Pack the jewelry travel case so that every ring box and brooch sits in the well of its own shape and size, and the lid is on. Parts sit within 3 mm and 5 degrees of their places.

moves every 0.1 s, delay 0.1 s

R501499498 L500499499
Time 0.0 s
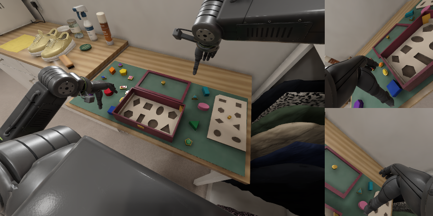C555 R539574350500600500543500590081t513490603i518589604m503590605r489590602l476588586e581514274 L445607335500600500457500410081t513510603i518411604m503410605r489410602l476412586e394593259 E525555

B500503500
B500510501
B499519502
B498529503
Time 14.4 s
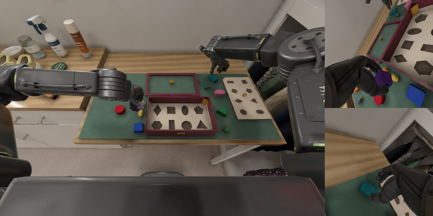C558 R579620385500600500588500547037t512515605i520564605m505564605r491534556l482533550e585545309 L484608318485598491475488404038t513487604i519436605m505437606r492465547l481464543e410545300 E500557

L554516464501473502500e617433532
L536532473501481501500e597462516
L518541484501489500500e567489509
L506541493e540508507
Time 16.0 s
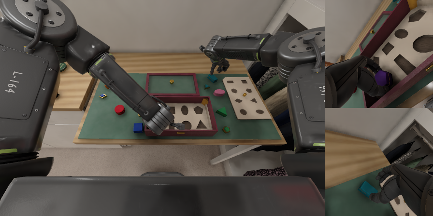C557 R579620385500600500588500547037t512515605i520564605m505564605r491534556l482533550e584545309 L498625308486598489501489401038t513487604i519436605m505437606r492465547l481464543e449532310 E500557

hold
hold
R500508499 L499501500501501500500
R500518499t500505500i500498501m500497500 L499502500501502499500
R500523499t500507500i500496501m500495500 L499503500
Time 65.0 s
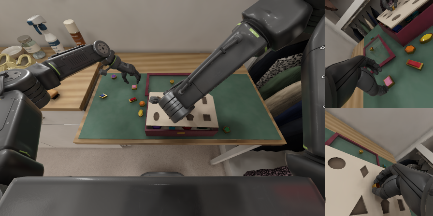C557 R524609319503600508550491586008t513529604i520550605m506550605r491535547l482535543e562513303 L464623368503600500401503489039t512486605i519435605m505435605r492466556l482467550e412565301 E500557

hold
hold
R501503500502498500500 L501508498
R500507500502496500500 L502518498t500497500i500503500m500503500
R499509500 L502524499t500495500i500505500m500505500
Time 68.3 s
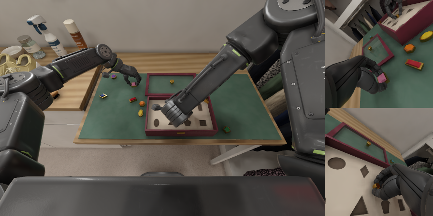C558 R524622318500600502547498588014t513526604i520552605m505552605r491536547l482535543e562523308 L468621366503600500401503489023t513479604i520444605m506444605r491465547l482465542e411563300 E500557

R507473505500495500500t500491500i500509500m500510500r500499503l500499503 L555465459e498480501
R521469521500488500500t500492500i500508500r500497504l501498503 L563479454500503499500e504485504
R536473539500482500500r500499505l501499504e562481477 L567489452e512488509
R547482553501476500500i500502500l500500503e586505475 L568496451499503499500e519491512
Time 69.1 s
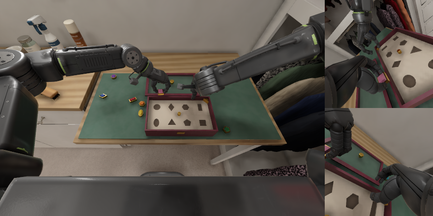C557 R543610343500600501511499599033t512517604i520562605m505563605r492534555l482533549e602526293 L508610337502600500400502495023t513479604i520444605m506444605r491465547l482465542e420552306 E500557

R556509560502474500500r500500501e541549480 L566500450500503499500e549490517
R549517553503477500500e525545489 L566501451e554492516
R540524543503480500500e513543497 L564504452499502499500e558495513
R527528529503485500500e504534503 L559509455499502499500
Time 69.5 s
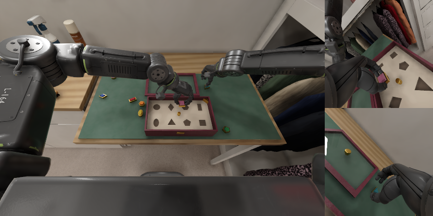C557 R561614363500600502481498598033t512517604i520563605m505563605r492534556l482533550e613541289 L531610321502600500400502497023t513479604i520444605m506444605r491465547l482465542e438549312 E500557

R515527516502489500500e501526503 L551514460500502499500
R506519506e500518502 L536518471500502499500
Re499509502 L522521482
L509517491
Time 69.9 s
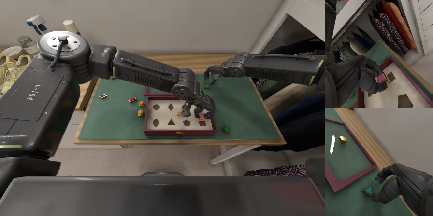C557 R566622369499600503469497595033t512517604i520563605m505563605r492534556l482533550e613548289 L547615309502600500400502500023t513479604i520444605m506444605r491465547l482465542e452551313 E500557

L503511496
hold
hold
hold
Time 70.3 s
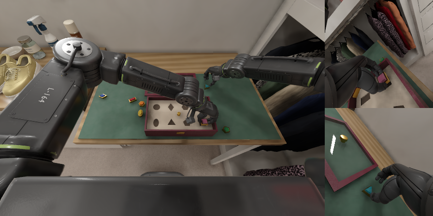C557 R567623369499600503469497595033t512517604i520563605m505563605r492534556l482533550e613548289 L549619308503600499400503500023t513479604i520444605m506444605r491465547l482465542e454553313 E500557

Lt500488497i500506499r500499500
hold
hold
hold
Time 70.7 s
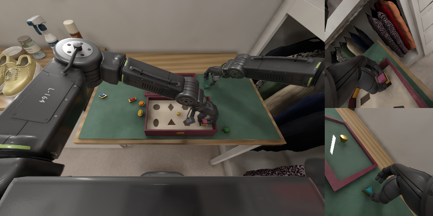C557 R567623369499600503469497595033t512517604i520563605m505563605r492534556l482533550e613548289 L549619308503600499400503500023t513479604i520444606m506444605r491464547l482465542e454553313 E500557

hold
R498499498 L497500499
hold
hold
R498499499
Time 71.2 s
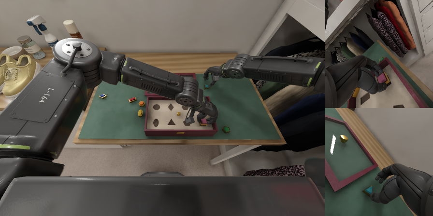C557 R566623369499600503469497595033t512517604i520563605m505563605r492534556l482533550e613548289 L549620308503600499400503500023t513479604i520444606m506444605r491464547l482465542e453553313 E500557

hold
L499499499
hold
R499504499 L499500499500500501500
R500513498 L499501500499499502500
R500521498t500504500i500495500m500495500 L499502501
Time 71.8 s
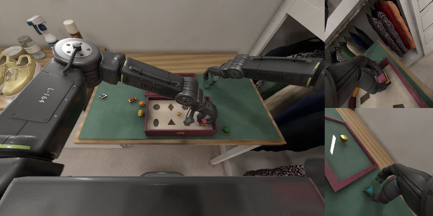C557 R566624369499600503469497595033t512517604i520563605m505563605r492534556l482533550e613549290 L549620308502600499400502500023t513479604i520444606m506444605r491464547l482465542e454553313 E500557

R500523499 L499504500t502488497i499506498m499505498
R499519499i500495500m500495500 L498505500
R499511499t500503500i500495500m500495500 L498505499
Rt500503500i500495500m500495500 L498504499
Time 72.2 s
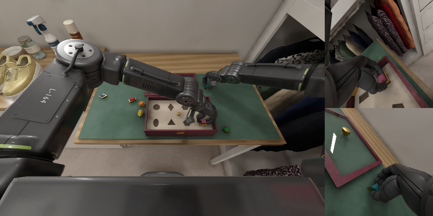C557 R566631369499600503469497595023t513521604i520556605m505557605r492534556l482533550e612552291 L548621309501600498400501499023t513479604i520444605m505444605r491464547l482465542e454554313 E500557

R499501499t500503500i500495500m500495500
Rt500503500i500495500m500495500
Rt500499500i500494500m501500500
Ri500494499
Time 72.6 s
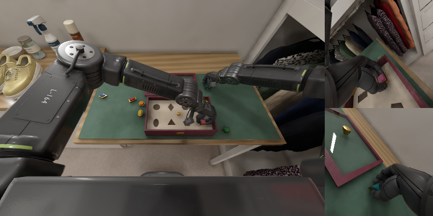C557 R566632369499600503469496595018t513522604i521552606m505553606r492534556l482533550e612553291 L548622309501600498400501499023t513479604i520444605m505444605r491464547l482465542e454555313 E500557

Ri499493499m500501499
R499498498i499493499 Lt501491498i499505499m500504499
R499492498500498500500i499494500 Lt500497500i500502500m500501500
R499485498500496500500t500503500i499498499m500499500 L499500499t500501500i500499500m500499500
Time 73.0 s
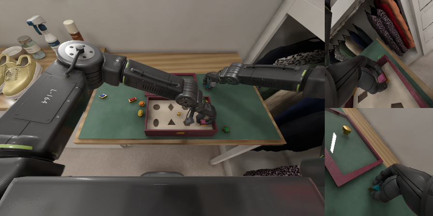C557 R566631369499600503468497595018t512519604i521547606m505554605r492534556l482533550e612552291 L548622309501600498400501499023t513479605i520443606m505443605r491464547l482465542e454555313 E500557

R497477497500492500500t501508499i499497498m500497499r500500499l501500499 Lt500501500i500499500m500499500
R495472495500487500500t501513497i498495497m500495498r500500497l501500498e506491493 L499499498t500502500i500498500m500498500
R491467490500482500500 L499498498t500502500i500497500m500497500
R486465484500477500500t501509498i499495498m500496499l501500498 L499495499t500503500i500497500m500496500
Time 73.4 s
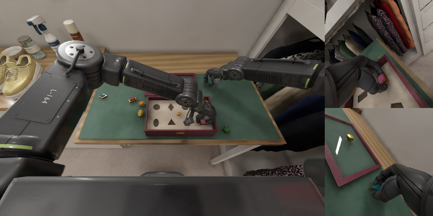C557 R565623367499600503456497590016t512522604i520547605m505553605r492534553l482533548e614549288 L548622309501600498400501499028t513482605i520441606m505442605r491464547l482465542e454555313 E500557

R479465476500474500500t502509498i499494498r500500498l501500498 L497485500500498500500m500496500
R473470469500472500500t502511498m500495499r500500498 L491474501500496500500m500496500
R469477464500471500500m500495498r500500498l500500498 L472470508500491500500t500501500i500498500r500500501l500501501
R466484461500471501500r500500498l500500498 L452472515500487500500r500502505l500502504e451478496
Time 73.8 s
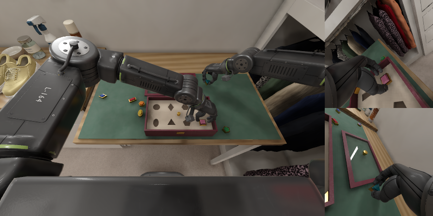C557 R558613359498600503431496572015t512522604i520547606m505553605r492534551l483533546e617547284 L545615310501600499400501494033t513484605i520439606m505438605r491464547l482465542e450550313 E500557

R464490460499471501500t502511497i498493497r500500498 L435480521500484500500r500501504l500501503e437482491
R463494459499471500500r500500498l500500498 L427488523500482500500r500502504l501501505e430486485
R464497459499471500500 L423494525500481500500r500502503e428492479
R465498459499471500500 L423497525500481500500r500501503l500500502
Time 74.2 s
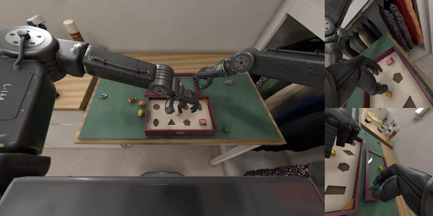C557 R546610346497600502411497545015t512522604i520547605m505552605r492534549l482533544e618547284 L523610318503600499403502475034t513484605i520437606m505437605r492467553l482467548e428545309 E500557

R465499459499471500500r500501499l500501499 L423499525500481500500l500500501
R464500458499471500500e492503511 L423500525500481501500l500500501
R464500458500471501500e488502514 L422501525500481501500r500500501
R464501459500471501500 L422501525500481501500l500500501
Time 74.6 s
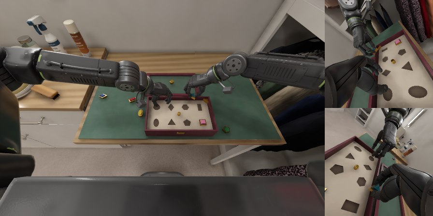C557 R535610332497600501401497513015t512522604i520547605m505552605r492535548l482534543e616549287 L497610327503600500411503454034t513484605i520437606m505437605r492467554l482467549e406546298 E500557

R465502460499471500500i498494498r500501499l500501500 L422501525500481500500e453502456
R466503461499472500500 L422500525501481501500r500499501e460501457
R469504463499474500500 L422500525501481501500
R472506466500476500500t502509498i499494498r499501499 L423500525500481501500
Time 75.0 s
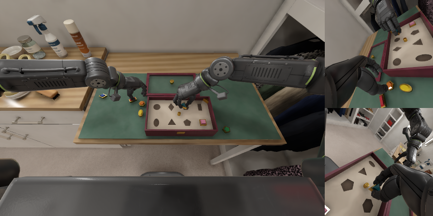C557 R524611319497600500402497480015t512522604i520547606m505553605r492535547l482535543e611549293 L472610335503600501423503436034t513484605i520437606m505437605r492466555l482467550e391546282 E500557

R476508470500479500500t502508498i499495498m500496498 L423501525500481500500
R479509475500482500500t502507498 L423502525500481501500
R484511480499485501500 L424505525501481501500
R488513485499487500500m500497499 L427510524501482501500e490505479
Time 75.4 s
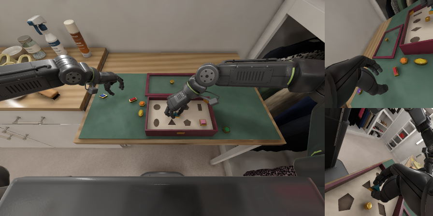C557 R516614310497600499409497459016t512521604i520547605m505552604r491536547l482535543e605552298 L446611344503600502439503420034t513484605i520437606m505437605r492466556l482467550e383549270 E500557

R493514490500490500500 L437518521501483501500e493505486
R497513495500494500500 L449524517501485501500e498506496
R500510498 L466527511500488501500
R501507499 L481526505500492501500
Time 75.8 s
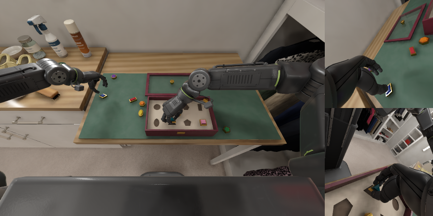C557 R514619308497600498413497451016t512521604i520547605m505552605r491536547l482535543e602555300 L427618351502600503455504411034t513484605i520437606m505437605r492466556l482467550e382551267 E500557

L493518501
L498509500
hold
hold
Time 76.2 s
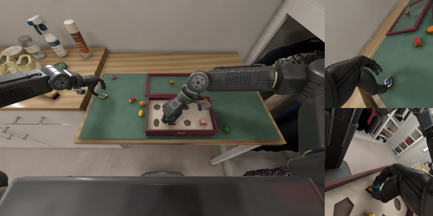C557 R514620308497600498413497451016t512521604i520547605m505552605r491536547l482535543e602556300 L425623351502600503458503409034t513484605i520437606m505437605r492466556l482467550e382552267 E500557

hold
R501500499i499496499
hold
R502500499 L502499499
R503500499 L503499499
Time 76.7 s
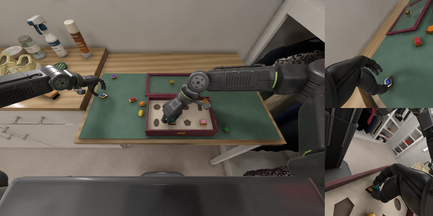C557 R514620308497600498413497451016t512522604i520547606m505553605r491536547l482535543e602556300 L425623351501600503458503409034t513484605i520437606m505437605r492466556l482467550e382552267 E500557

hold
R502500499
hold
hold
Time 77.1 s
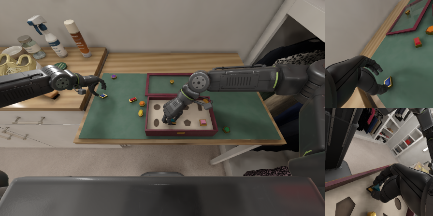C557 R515620308497600498413497451016t512522604i520547606m505553605r491536547l482535543e602556300 L425623351501600503458503409034t513484605i520437606m505437605r492466556l482467550e382552268 E500557

R501501498 L501509499
R500502497 L502518499t500497500i500504500m500502500
R500504498 L502524499t500494500i500506500m500504500
R500504498 L501522499i500506500m500504500
R501505499 L501515499t500495500i500506500m500504500
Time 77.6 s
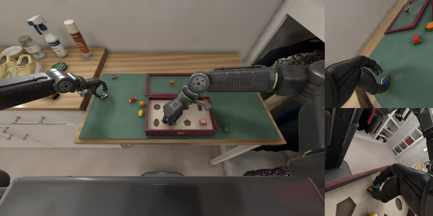C557 R515621308497600498413497451016t512522604i520547606m505553605r491536547l482535543e602557300 L426629351501600503458503409027t513480605i520442606m505440605r492466556l482467550e383554270 E500557

R501504499 L501508499t500495500i500506500m500504500
R501503499 Lt499500500i500506500m500504501
Li499501499m500504500
Lm500505500
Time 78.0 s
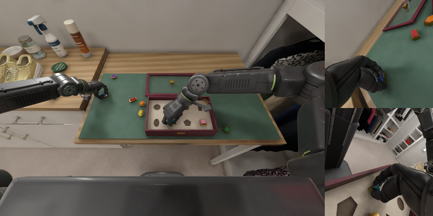C557 R515622308497600498413496451016t512522604i520547606m505553605r491536547l482535543e602557300 L426632352502600503458503409021t512479605i521446606m505444606r492466556l482467550e383555271 E500557

hold
Lt501493498i500505499m500502499r500500499
Lt501488497i500507499m500503498r500500498l501500498
Rt500504499i500498499m500498499 L501493499500502500500t501485496i499508498m500505497r500500497
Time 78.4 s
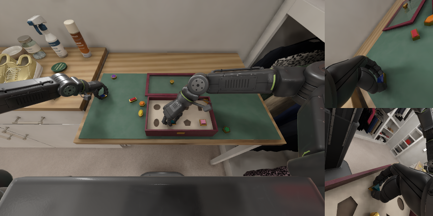C557 R515622308497600498413497451016t512522604i520547606m505553605r491536547l482535543e602557300 L426632351501600503458503409020t512478605i520447605m505446606r492466555l482467550e383555271 E500557

R500501499t500501500i500499500m500499500 L501482499500505500500
Rt500499500i500501500m500501500 L508467497500512500500t502487497r500500498l500500498
Rt500498500i499502500m500502500 L518455494500520500500r500500498
R501500499t500497500i500503500m500503500 L534451490500528500500r500500498l500500498e502485502
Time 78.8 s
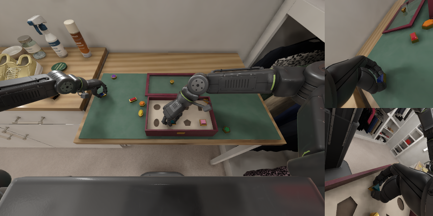C557 R515622308497600498413497451017t512521604i521548606m505554605r491536547l482535543e602557300 L427625351502600503450503413018t512478604i520447605m505446605r492466552l482467547e383553269 E500557

R501499499t500497500i500503500m500503500 L551456486500534500500
R503491499t500494500i500509499m500505500r500499503l500499502e502494499 L565467483500537500500r500500498l500499498
R506479499500502500500t500494500i499511499l501498503e507486496 L573479480500537500500
R519471498500506500500t500495501i500510500m500505501r501498504l501498504e521483485 L577489478500537499500
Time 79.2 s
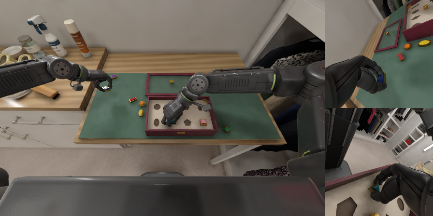C557 R515621308497600498413497451027t512517604i520555605m505559605r491535548l482534544e603555300 L444612347502600502422503438018t512478605i520447605m505447605r492466550l482466545e386549274 E500557

R540470496500512500500t500495500i500508500m500506500r500499504e538484467 L578495478500537499500i499508498r500499498l500499498
R561476495500516500500t500498500r500500503e553488448 L580497477500538499500
R574485493500519500500t500501500r500501503l500500501e557495433 L580499477500538500500
R580492493500520500500r500500502l500500501e553501424 L580499477500538500500
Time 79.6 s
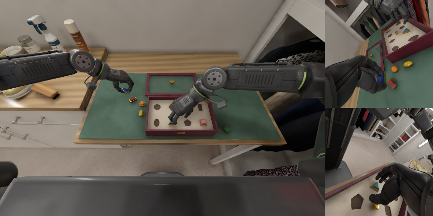C557 R529612307497600499407497463040t512512604i520564605m505565605r492534553l482533547e618551284 L470610340503600501403503477018t512478605i520448606m505447605r492465548l482465543e396549288 E500557

R581497493500520500500l500500501e545505419 L579500478500537499500r500499499
R580502493499520500500r500500501l500500501 L576502478499536499500
R579507493499520499500r500500501l500500502 L572505479499534499500
R572514493499519499500 L563509481500531499500e560514532
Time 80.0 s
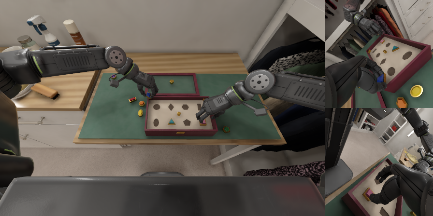C557 R555611306496600500401496486039t512514604i520565605m505565605r492534555l482533549e632553257 L495610333503600499402503520018t512478605i520448606m505447605r492465547l482465543e414552303 E500557

R562522494499517499500r500499501 L553513484500527499500
R545527495500514499500 L538516489500521499500
R527529497500510498500 L523519493500515499500
R512523498500506498500 L511517496501509499500
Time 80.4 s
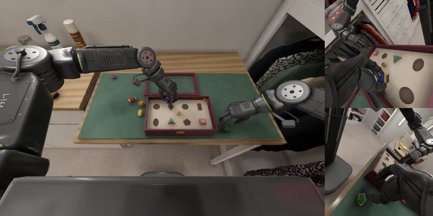C557 R575617304496600500400496506039t512514604i520565605m505565605r492534556l482533550e633555242 L512614329503600498413503549018t512478605i520448606m505447605r492464547l482465543e429557310 E500557

R504513499 L503513498
L500507498
hold
Lm500504499
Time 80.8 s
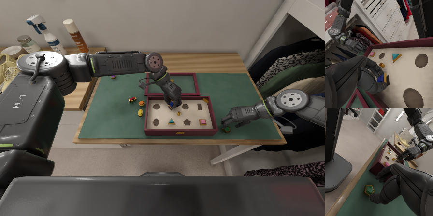C557 R577622304497600500400497509039t512514604i520565605m505565605r492534556l482533550e634555242 L515619328503600498416504554018t512478605i520448606m505447605r492464547l482465543e431559310 E500557

hold
R499500499
hold
hold
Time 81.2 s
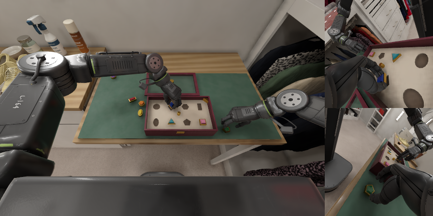C557 R577622304497600500400497509039t512514604i520565605m505565605r492534556l482533550e634555242 L515619328503600498416504554018t512478605i520448606m506446605r492464547l482465543e431559311 E500557

hold
R498499499 L498499499
R497498499 L497500499
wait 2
Lt503487496i498509497
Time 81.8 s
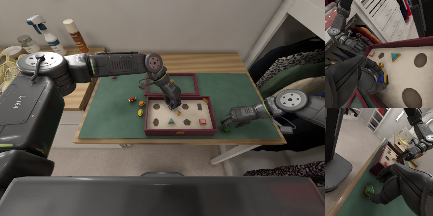C557 R577622304497600500400497509039t512514604i520565605m505565605r492534556l482533550e634555242 L514619328503600498416504554018t512478605i520448606m506446605r492464547l482465543e431559310 E500557

hold
hold
R499509499 L499500499499497501500
R499518499t500503500i500498500m500498500 L499501499498494502500
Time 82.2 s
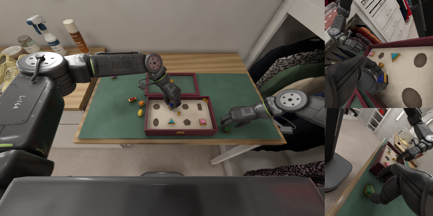C557 R577623304497600500400497509039t512514604i520565605m505565605r492534556l482533550e634555243 L514619328503600498415504553018t513478604i519447606m506447605r492464547l482465543e431559310 E500557

R499524499t500505500i500496500m500495500 L499503499
R500522499500501500500i500496500 L500504499
R499515499t500504500i500496500m500496500 L500505498
Rt500504500i500496500m500495500 L499505498
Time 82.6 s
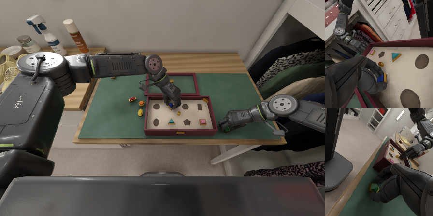C557 R577630304497600500401497510029t512518604i520561605m505560605r492534556l482533550e633556245 L514621328501600496413503549018t513478604i519447606m506447605r492464547l482465543e431560310 E500557

R499502499i500496500
Rt500504500i500496500m500496500
R499500499t500499500i500496500m500501500
Ri500498500m500501500
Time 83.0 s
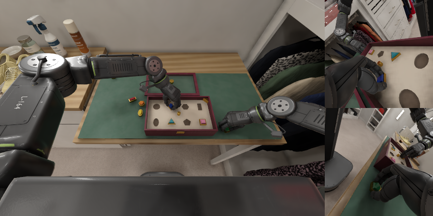C557 R577631304497600500401497510024t512520605i520556605m505557605r492534556l482533550e633556246 L514621328501600497413503549018t513478604i519447606m506446605r492464547l482465543e431560310 E500557

Rt501505499m500498499r500500499
Rt501511498i499498499m500495499r500500498l501500498
R499496499500499500500t501507499i499499500m500497500r500500497 L499500499t501494499i500505499m500502500
R499491499i499498499m500497499l501500498 Lt500499500i500501500m500501500
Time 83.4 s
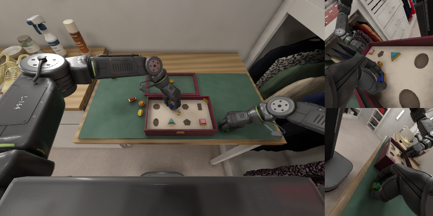C557 R577631304497600500401497510023t513521604i520557605m505557605r492533554l482533549e633556246 L514621328501600497413503549019t513478604i520447606m506446605r492464547l482465543e431560310 E500557

R498484499500496500500t500507498i499497499m500496498r500500498l500500498 Lt500501500i500499500m500499500
R498479499500493500500i500496499m500495498r500500498l500500498 Lt500501500i499498500m500498500
R496474499500489500500t500508498m500496499r500500498l500500498 L499499499t500502500i499498500m500498500
R494469500500486500500r500500498l501501498 L499498499t500503500i500497500m500497500
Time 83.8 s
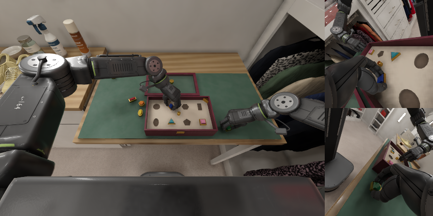C557 R576625304497600500400497503022t512521604i520556605m505557605r492533551l482533546e633555245 L514622328501600497413503549023t513480604i519445606m506444606r492464547l482465543e431560310 E500557

R488466500500483500500t501509498m500495499r500500498 L499492499500497500500t500505500i500497500m500497500
R481465501500480500500t501510498i499496499r500500498l500501498e497492522 L498483499500494500500t500502500i500495500m500497500r500501502l500500501e494487500
R473468502500479500500t501511498i499495499m500494498r500501498e495490532 L495477499500485500500t500502500i500495500m500496500r500501505l500502504e485479497
R465475503500478500500 L489474498500474500500t500507500i500491499m500491499r500501505l500501503e473472493
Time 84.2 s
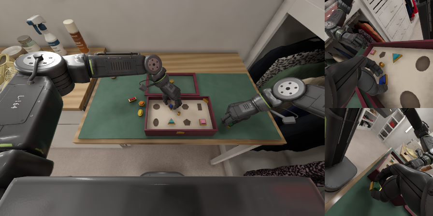C557 R571614305497600500402497481022t513522604i520556605m505557605r492534549l482534544e633554251 L514618328501600497410503543031t512483604i519440606m506440606r492465549l482465544e429557310 E500557

R459484503500478500500l500501499 L481478497501464500500t500508500i501491499m500490499l501501504e465468487
R456491503500478500500t501511497r500501499 L474482497501459500500r500500502l501501503e463462483
R455496503500479500500 L470487496501457499500r500500502l500501503e467454480
R455498504500479500500 L469490495500457499500l500501502e476452480
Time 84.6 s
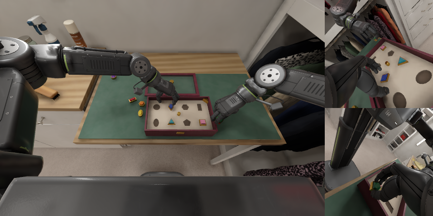C557 R557610306497600499410497457022t513522604i520556605m505557605r492535548l482535543e628551267 L507612328502600499400502499047t512491604i520431605m506431605r492466553l482467549e417544305 E500557

R455500503500479500500 L468494494499457499500r500500502e474467479
R457500503500480500500r499501499 L468496494499457499500e472490480
R460502503500481501500 L468498495500457499500
R463504503500483501500 L468498497501456500500
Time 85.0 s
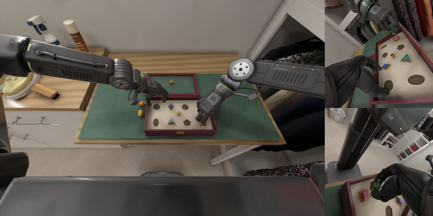C557 R543610308498600498423497436022t513522604i520556605m505557605r491536547l482535543e618550284 L496610326502600500413502451048t512491604i520431605m506430605r492466555l482468550e407538297 E500557

R469507502500485501500 L469500497501456500500
R475510501501487500500 L469502498501455500500
R481513500501488500500 L469506498501455500500e490518494
R487514500501490500500 L470510498501455501500e499511501
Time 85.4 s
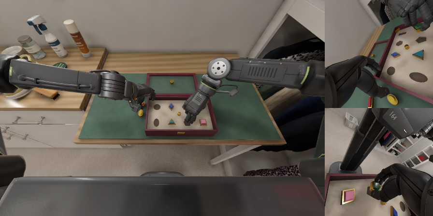C557 R534614308498600497435497424022t513522604i520556605m505557605r491536547l482535543e609552294 L485611325502600501449502414048t512491604i520431605m506430605r492466555l482468550e401545293 E500557

R492514500500492500500 L475514497500458501500e506510507
R497513500500495500500 L482517498500462501500e516509514
R499511499 L489521498500471501500e517510515
R500507499e497501502 L495525499500482502500e516513514
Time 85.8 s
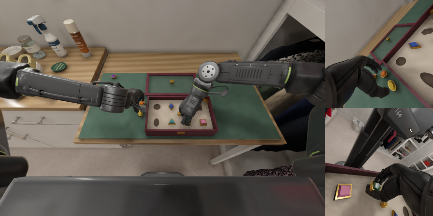C557 R532618309499600497441497420022t513522604i520556605m505557605r491536547l482535543e606554297 L478616325502600502491502400048t512491604i520431605m506430605r492466555l482468550e403548296 E500557

R500505499 L498523499e512513510
L499514499e506508505
Le502503502
hold
